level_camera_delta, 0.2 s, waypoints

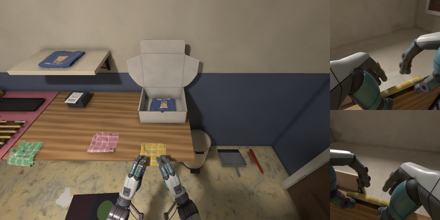R -22 727 370, -50 6 87, -2 -100 5, 45, tips 22 33 153, 30 97 155, 6 98 155. L -110 727 370, 37 6 93, -4 100 -5, 47, tips 22 -30 153, 29 -98 154, 6 -97 155. Base. Head 0 43. Camera 1504, 0 68 73, 100 0 0

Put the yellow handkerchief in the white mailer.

R500498500500500500498t499503500i500500500m499500500 L500498500500500500498t499498500i500500500m500500500 B500500500 E499500
